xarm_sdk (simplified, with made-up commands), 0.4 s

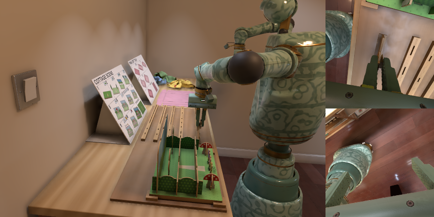R 283 -384 231, -1 0 -100, 0 -100 0, 110. L 340 302 90, 1 0 -100, 96 29 0, 9. Base. Camera 143 1210 461, 35 -88 -32, -92 -39 3
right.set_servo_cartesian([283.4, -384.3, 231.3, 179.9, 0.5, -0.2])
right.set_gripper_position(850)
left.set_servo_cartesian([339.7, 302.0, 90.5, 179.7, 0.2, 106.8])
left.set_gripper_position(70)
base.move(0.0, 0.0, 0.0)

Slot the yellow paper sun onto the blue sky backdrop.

right.set_servo_cartesian([283.4, -384.3, 231.2, 179.9, 0.5, -0.2])
left.set_servo_cartesian([357.3, 343.8, 160.5, 178.6, 0.2, 106.8])
left.set_gripper_position(0)
base.move(0.0, -0.1, 0.0)
